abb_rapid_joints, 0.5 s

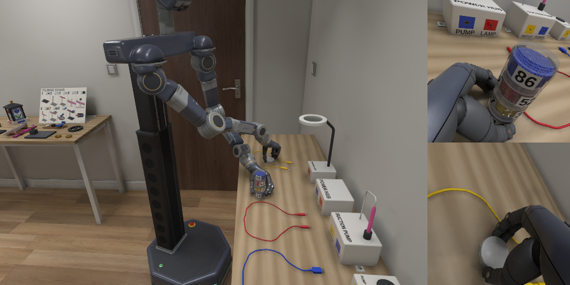R joints -38 48 -52 27 38 -30 3, 424 271 15, 0 0 -100, 50 87 0, 44, tips 15 16 125, 24 74 125, 6 75 125, -10 41 58, -22 41 53. L joints 53 12 -96 64 24 -1 56, 464 -54 21, 14 -80 -58, -99 -17 0, 43, tips 16 -17 124, 24 -74 125, 7 -75 125, -10 -43 56, -22 -42 51. Torso joints 718. Base. Camera 731 -1014 729, -41 81 -42, 90 43 -5
T_ROB_R: MoveAbsJ [-38.4,47.6,-52.3,27.4,37.5,-30.0,3.1], vmax, fine, tool0;
T_ROB_R: g_MoveTo 43.6;
T_ROB_R: Set_thumb [15.1,16.0,124.6];
T_ROB_R: Set_index [23.8,74.4,125.4];
T_ROB_R: Set_middle [6.0,74.8,125.5];
T_ROB_R: Set_ring [-9.8,41.1,57.8];
T_ROB_R: Set_little [-21.7,40.7,52.5];
T_ROB_L: MoveAbsJ [53.2,11.7,-96.1,64.5,23.9,-1.4,55.6], vmax, fine, tool0;
T_ROB_L: g_MoveTo 43.0;
T_ROB_L: Set_thumb [16.0,-16.7,124.3];
T_ROB_L: Set_index [24.1,-74.2,125.1];
T_ROB_L: Set_middle [7.1,-75.1,125.2];
T_ROB_L: Set_ring [-10.1,-43.2,55.7];
T_ROB_L: Set_little [-22.0,-41.8,50.6];
Set_torso [717.6];
Set_base [0.0,0.0,0.0];

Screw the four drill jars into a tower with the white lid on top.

T_ROB_R: MoveAbsJ [-33.2,47.8,-52.2,36.2,43.1,-37.1,-8.4], vmax, fine, tool0;
T_ROB_R: g_MoveTo 28.9;
T_ROB_R: Set_thumb [16.1,33.9,121.5];
T_ROB_R: Set_index [22.9,66.5,124.4];
T_ROB_R: Set_middle [6.1,65.8,123.1];
T_ROB_R: Set_ring [-9.8,41.3,57.0];
T_ROB_R: Set_little [-21.8,41.9,50.9];
T_ROB_L: MoveAbsJ [53.0,11.7,-95.9,64.3,23.9,-1.5,55.7], vmax, fine, tool0;
T_ROB_L: g_MoveTo 28.3;
T_ROB_L: Set_thumb [17.0,-47.7,116.3];
T_ROB_L: Set_index [21.9,-57.5,121.0];
T_ROB_L: Set_middle [6.1,-59.3,120.3];
T_ROB_L: Set_ring [-10.2,-43.4,55.6];
T_ROB_L: Set_little [-21.5,-41.4,51.0];
Set_base [-0.1,-0.1,0.0];
